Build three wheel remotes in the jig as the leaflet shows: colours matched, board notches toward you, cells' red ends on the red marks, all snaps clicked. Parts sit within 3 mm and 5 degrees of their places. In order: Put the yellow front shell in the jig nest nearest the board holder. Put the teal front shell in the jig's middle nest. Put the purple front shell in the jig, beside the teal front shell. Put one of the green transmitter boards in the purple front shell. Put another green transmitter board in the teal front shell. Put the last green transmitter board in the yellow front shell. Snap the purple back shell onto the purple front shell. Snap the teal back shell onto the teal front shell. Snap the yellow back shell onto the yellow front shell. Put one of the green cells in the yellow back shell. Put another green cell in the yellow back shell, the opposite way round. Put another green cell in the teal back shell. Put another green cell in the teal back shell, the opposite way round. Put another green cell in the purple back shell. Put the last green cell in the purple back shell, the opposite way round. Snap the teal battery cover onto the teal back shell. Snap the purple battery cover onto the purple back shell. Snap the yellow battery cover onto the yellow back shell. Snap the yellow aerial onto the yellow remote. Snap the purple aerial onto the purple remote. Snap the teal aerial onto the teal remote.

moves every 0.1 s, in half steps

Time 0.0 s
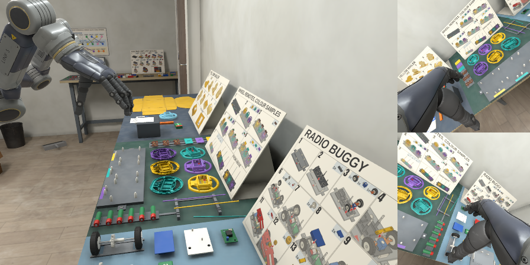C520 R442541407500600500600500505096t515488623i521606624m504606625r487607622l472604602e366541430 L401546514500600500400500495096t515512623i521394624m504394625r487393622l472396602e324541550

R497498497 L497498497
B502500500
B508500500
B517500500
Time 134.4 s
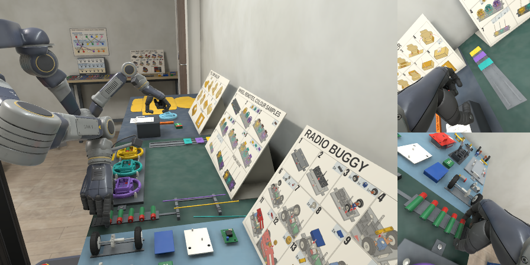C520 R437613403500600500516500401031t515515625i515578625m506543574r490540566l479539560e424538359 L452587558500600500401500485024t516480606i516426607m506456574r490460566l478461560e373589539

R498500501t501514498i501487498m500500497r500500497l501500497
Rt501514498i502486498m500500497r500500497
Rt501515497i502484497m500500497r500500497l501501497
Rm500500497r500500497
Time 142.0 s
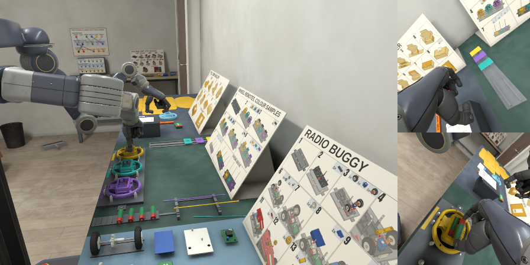C520 R431604504500600500485500599034t515514624i515579626m506545562r490543556l478542551e443532404 L452587558500600500401500485024t516480606i516426607m506456574r490460566l478461560e373588539

Rt500497500
Rt500499500m500499503r500498502l500498502
Rm500498507r500499504l500499503
Rm500498507r500498507l501498506
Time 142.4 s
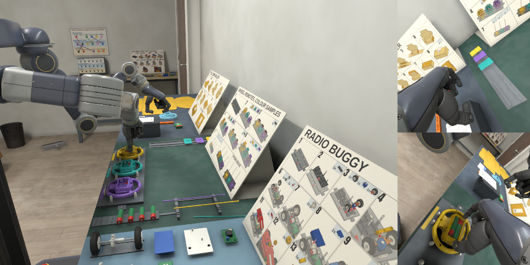C520 R431605504500600500485500599037t515511624i515582626m506544566r490542558l478541552e443532404 L452588558500600500401500485024t516480606i516426607m506456574r490460566l478461560e373588539

Rm500499507l500500504
Rm500500505r500500504l500500502
Rr500500502l500500502
R497496497r500500502
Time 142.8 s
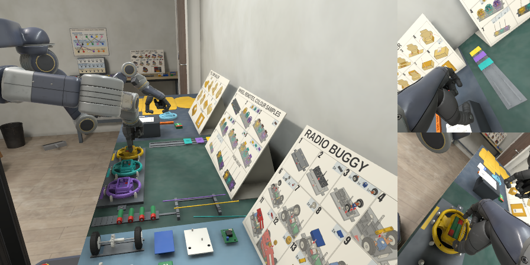C520 R431605504500600500485500599036t515511624i515582626m506543573r490541564l478540557e443532404 L452587558500600500401500485024t516480606i516426607m506456574r490460566l478461560e373588539

R498486488m500500501
R500476476r500500502l501500501
R504482452r500499501e498482454
R507492425
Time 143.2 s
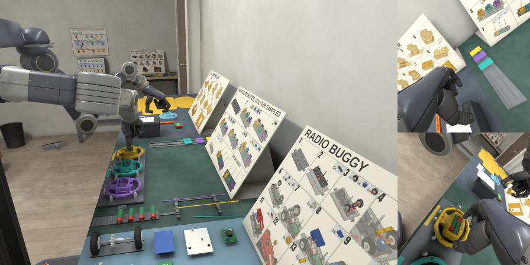C520 R431601499500600500485500599036t515511624i515582626m506543574r490541566l479540558e443530398 L452588558500600500401500485024t516480606i516426607m506456574r490460566l478461560e373589539

R509498408l500499501
R511498402e475498409
R511498399
R511498399
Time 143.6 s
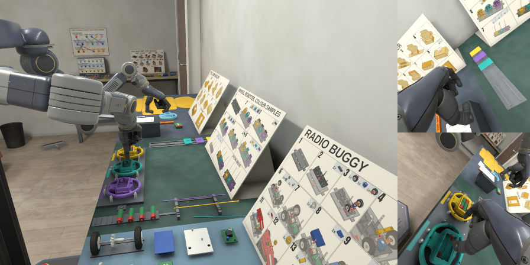C520 R434601478500600501485499599036t515511624i515582626m506543574r490540566l479539559e437529378 L452587558500600500401500485024t516480606i516426607m506456574r490460566l478461560e373589539

R509498400498500501500e451504408
R512498400e446500415
R512498400e440502420
R512498400e435504427
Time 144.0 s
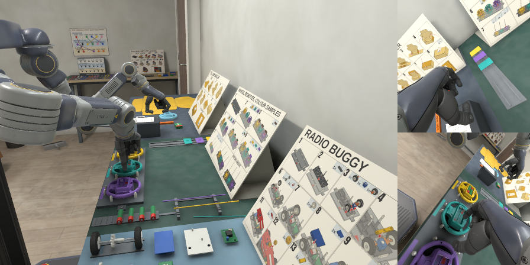C520 R437601456500600501485499599036t515511624i515582626m506543574r490540566l478539559e425530358 L452588558500600500401500485024t516480606i516426608m506456574r490460566l478461560e373589539

R512498400e431506435
R511500399e428506440
R512500400e430504449
R512498400e432504458
